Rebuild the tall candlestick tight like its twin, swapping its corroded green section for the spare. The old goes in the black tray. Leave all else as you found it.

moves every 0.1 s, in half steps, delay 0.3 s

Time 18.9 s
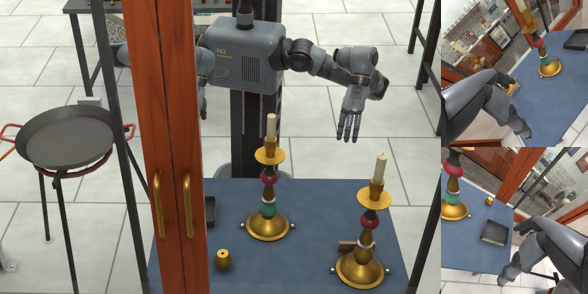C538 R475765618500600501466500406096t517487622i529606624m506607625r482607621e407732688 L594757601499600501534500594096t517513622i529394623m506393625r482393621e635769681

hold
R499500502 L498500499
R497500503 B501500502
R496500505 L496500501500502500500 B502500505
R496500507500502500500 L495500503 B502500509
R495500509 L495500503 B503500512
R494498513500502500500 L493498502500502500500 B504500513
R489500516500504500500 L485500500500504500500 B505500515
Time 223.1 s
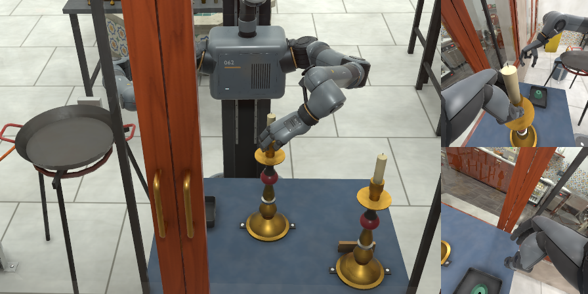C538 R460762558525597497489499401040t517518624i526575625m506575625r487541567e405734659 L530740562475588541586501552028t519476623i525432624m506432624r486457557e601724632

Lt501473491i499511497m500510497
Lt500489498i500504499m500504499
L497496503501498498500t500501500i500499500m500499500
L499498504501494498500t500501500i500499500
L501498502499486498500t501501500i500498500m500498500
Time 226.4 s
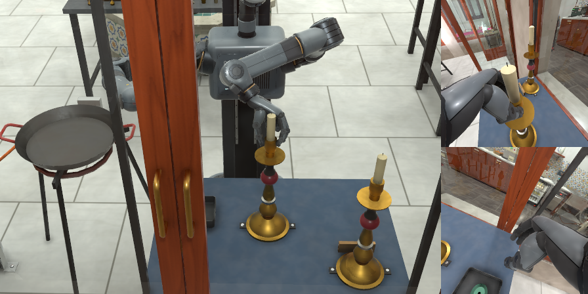C538 R459762558525597497489500401040t517518624i526575625m506575625r487541567e405735659 L529740563497588453400500507028t518474623i526429624m506429624r487460564e578695640

L505500497499578502500m500517494r500500497
L501498498499550502500
Lt500466486r500499498
L496498499500504500500
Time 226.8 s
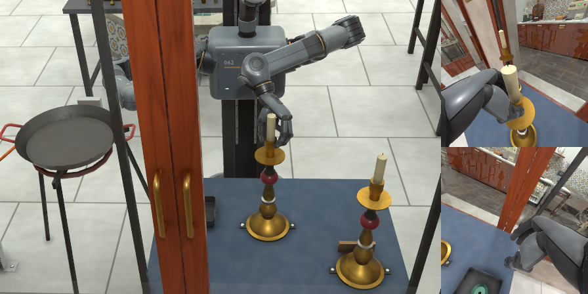C538 R460762558525597497489499401040t517518624i526575625m506575625r487541567e405735659 L530740563474588461417500555028t519475623i526430624m506431624r487460560e596696644

hold
Lt500467487m500515495r500499499
L498498499499510502500
L499500498499540502500
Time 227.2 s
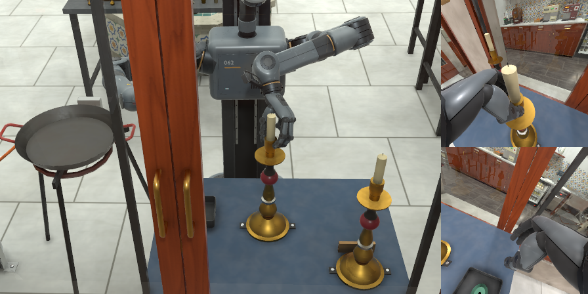C538 R460762558525597497489499401040t517518624i526575625m506575625r487541567e405735659 L530740563469589465426500567027t519474623i526430624m506431624r487459558e603698646

L499500496499562502500
L499498498498546501500
hold
hold
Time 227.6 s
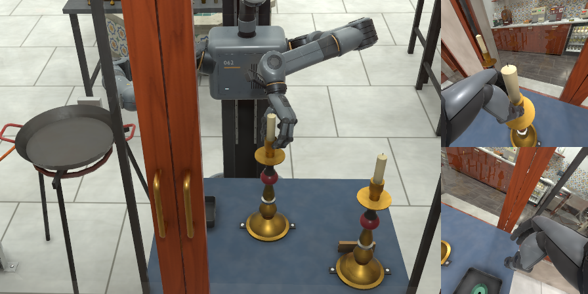C538 R460762558525597497489499401040t517518624i526575625m506575625r487541567e405735659 L530740563463589471439500579027t519474623i526430624m506431624r487458557e607699647

hold
L497500497502538501500t499467487r500499500
L495498494502566501500e535520514
L495498496499550502500
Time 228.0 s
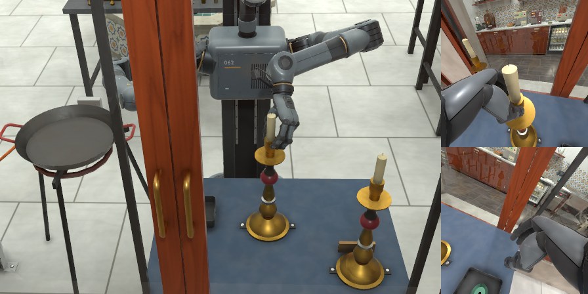C538 R460762558525597497489499401040t517518624i526575625m506575625r487541567e405735659 L530740563460588476449501586027t519474623i526430624m506431624r487458557e612702649

hold
L499498502499506502500
Lt499468487i499514496
hold
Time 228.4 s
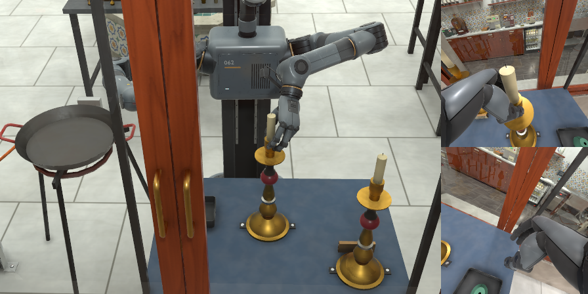C538 R460762558525597497489500401040t517518624i526575625m506575625r487541567e405734659 L529740562454588490478500598027t518474623i525432624m506430624r486457557e617704651

L500500500500506500500
L500500500500536500500
L501500498500562500500
L503500497499548502500t498469488i499513496m500518494
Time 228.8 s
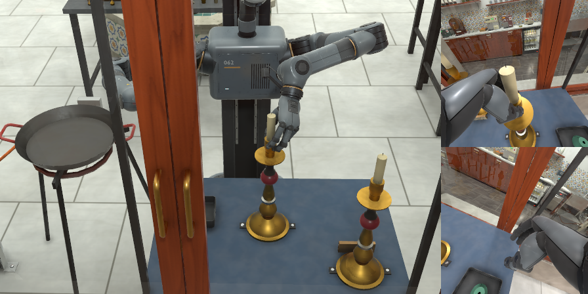C538 R460762558525597497489500401040t517518624i526575625m506575625r487541567e405734659 L529740562454588490480500598027t518474623i525432624m506430624r486457557e617705651

L511498497499520502500t499471489i500509497m500519493
R504498501
L513498498t498473490i500506498
Lt498480493i500505499m500514496
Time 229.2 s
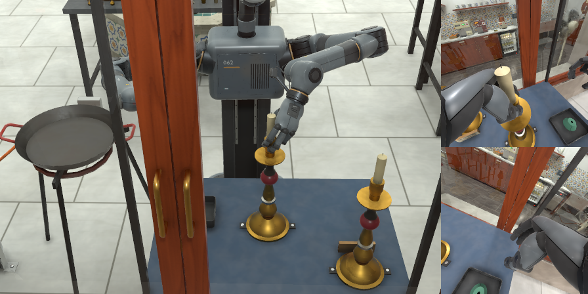C538 R459762558525597497489499401040t517518624i526575625m506575625r487541567e405734659 L528740563453588504510501599023t518472623i525437623m506428624r486457557e619708650

L513496498t499493498i500502500m500505499
L513496498502500499500t500501500i500499500m500499500
L513494498
L511494499t499501500i500499500m500499500
L509494498t499501499i500499499m500498499
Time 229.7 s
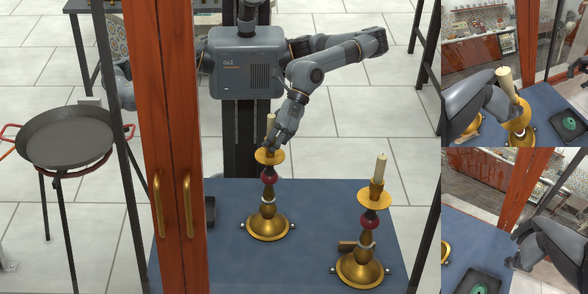C538 R459762558525597497489500401040t517518624i526575625m506575625r487541567e405734659 L528740563453588504511501599025t519473623i525435624m506428625r486457557e619708650

L507494498t499506500i500496500m500495500r500501501
L504494499t499513500i501488500m500489500r500501505
L502494501t499519500i502480500m500486500r500503507
R498500501 L498496501i502483500m500487500r500502507
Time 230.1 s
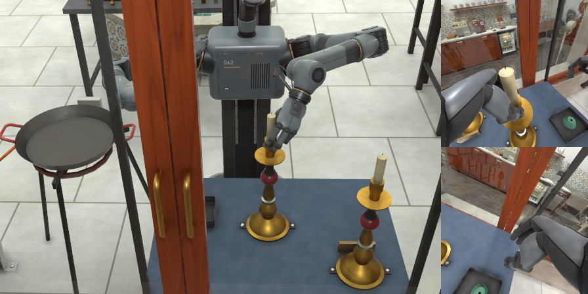C538 R460762558525597497489499401040t517518624i526575625m506575625r487541567e405734659 L529739562453588505511500599032t518477623i526431624m506425624r486457557e619708650

R496500501 L500496500t500508500i501492500m500494500
L519492499m500499500r500500503e505494510
L540488497m500502500
L561484499
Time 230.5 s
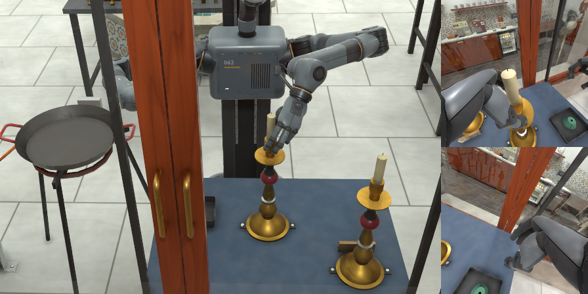C538 R460762558525597497489499401040t517518624i526575625m506575625r487541567e405734659 L530738562453588505511500599068t517495623i527411624m506410625r487460564e619708650

L574486503m500501500
R504500501 L583490514
L588496528
L585500537
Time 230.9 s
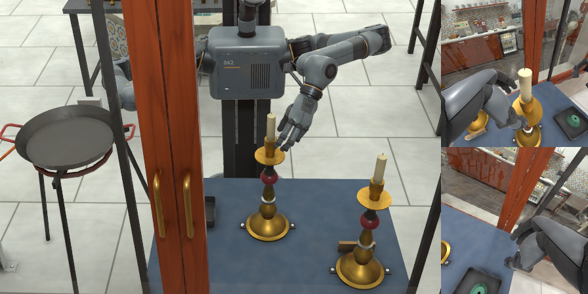C538 R459762558525597497489499401040t517518624i526575625m506575625r487541567e405734659 L539735562453588505511500599069t517496623i527411624m506411625r487460566e622708653

R500498500 L578502539e538506561
L559504532
L539502522
L520502510
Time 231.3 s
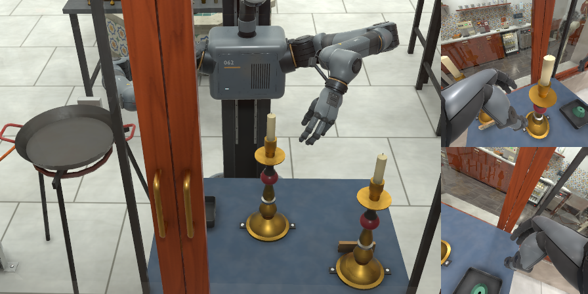C538 R460762558525597497489499401040t517518624i526575625m506575625r487541567e405735659 L558734568453588505511500599068t517496623i527411624m506411625r487460567e631711664

hold
L500500500
hold
hold
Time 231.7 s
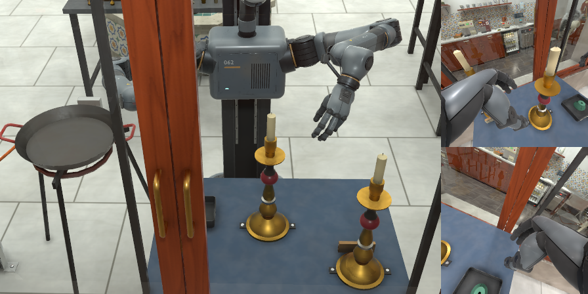C538 R460762558525597497489499401040t517518624i526575625m506575625r487541567e405734659 L565735572453588505511500599068t517496623i527411624m506411625r487460567e635712672

hold
L502498501
L502498499
hold
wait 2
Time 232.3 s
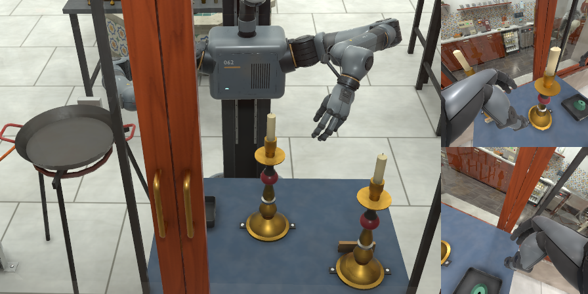C538 R460762558525597497489499401040t517518624i526575625m506575625r487541567e405734659 L565735572453588505511500599068t517496623i527411624m506411625r487460567e635712672

hold
hold
hold
hold
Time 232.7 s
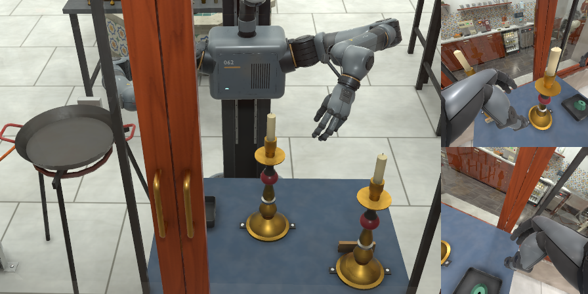C538 R460762558525597497489499401040t517518624i526575625m506575625r487541567e405734659 L565735572453588505511500599068t517496623i527411624m506411625r487460567e635712672

hold
hold
hold
hold
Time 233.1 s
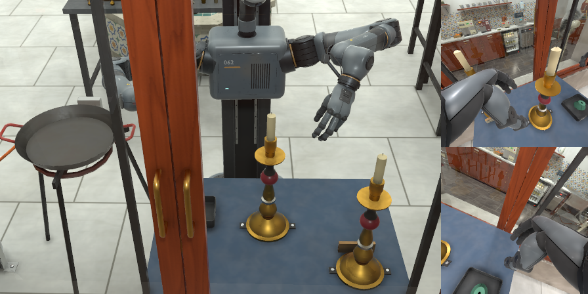C538 R460762558525597497489499401040t517518624i526575625m506575625r487541567e405734659 L565735572453588505511500599068t517496623i527411624m506411625r487460567e635712672

done
